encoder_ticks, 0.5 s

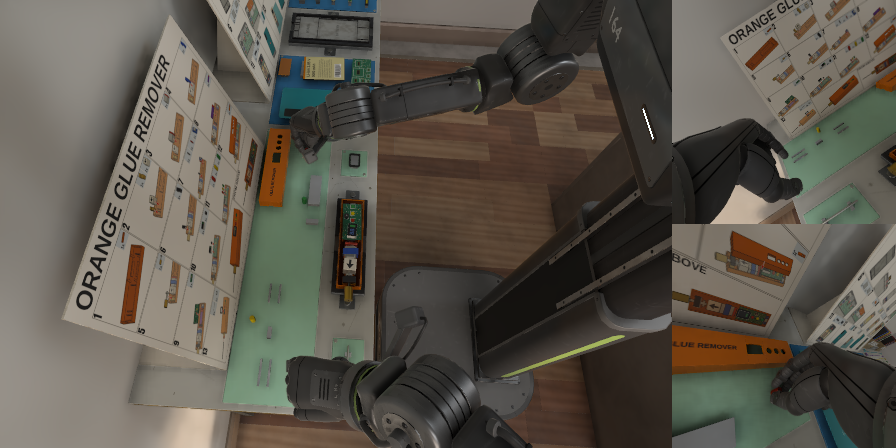R joints -2 6 -19 95 -30 -75 69, 439 -196 17, 0 0 -100, 71 -71 1, 2, tips 13 31 105, 20 46 105, 6 45 106, -8 34 53, -18 33 48. L joints -10 55 -26 127 19 -53 56, 383 220 128, 0 -21 -98, -100 0 -1, 17, tips 13 -18 105, 13 -60 106, 6 -36 63, -8 -33 56, -18 -33 50. Torso joints 920. Base. Camera 369 298 687, 1 -45 -89, -100 -6 2
2022,2116,1828,3124,1710,1191,2836,2,13,31,105,20,46,105,6,45,106,-8,34,53,-18,33,48,1930,2677,1756,3495,2259,1448,2686,17,13,-18,105,13,-60,106,6,-36,63,-8,-33,56,-18,-33,50,920,0,0,2048

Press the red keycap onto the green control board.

2019,2116,1830,3159,1714,1163,2818,0,13,34,104,20,44,105,5,43,105,-8,34,53,-18,33,48,1930,2677,1756,3495,2259,1448,2686,18,12,-18,104,13,-60,105,6,-36,63,-8,-33,56,-17,-32,49,920,0,0,2048
